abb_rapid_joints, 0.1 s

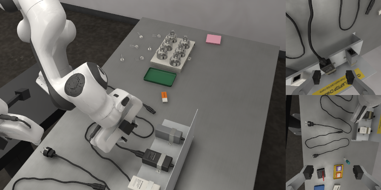R joints 18 -15 5 122 14 59 92, 531 -122 1190, 15 27 -95, 95 24 22, 80. L joints 57 18 -36 112 -24 44 32, 665 149 1013, 35 34 -88, 7 92 38, 50. Camera 1051 -301 1804, -40 56 -72, 82 57 -2
T_ROB_R: MoveAbsJ [18.1,-14.8,5.1,121.6,14.4,59.4,91.7], vmax, fine, tool0;
T_ROB_R: g_MoveTo 80.0;
T_ROB_L: MoveAbsJ [57.4,17.9,-35.7,112.3,-23.5,44.3,31.6], vmax, fine, tool0;
T_ROB_L: g_MoveTo 50.0;

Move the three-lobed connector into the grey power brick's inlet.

T_ROB_R: MoveAbsJ [18.1,-14.9,5.1,121.7,14.4,59.4,91.7], vmax, fine, tool0;
T_ROB_L: MoveAbsJ [59.1,22.1,-36.7,109.3,-23.5,44.6,43.3], vmax, fine, tool0;
